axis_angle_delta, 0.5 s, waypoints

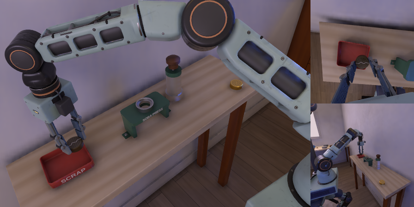R 466 455 89, 0 -1 -100, 49 -87 1, 46. Base. Camera -41 432 597, 67 -32 -67, -49 -87 -8

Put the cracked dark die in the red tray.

position: -0.2 3.9 -1.7; rotation: 0.16 -0.10 0.98 3.6; gripper: 3.6
base: 0.0 0.0 0.0
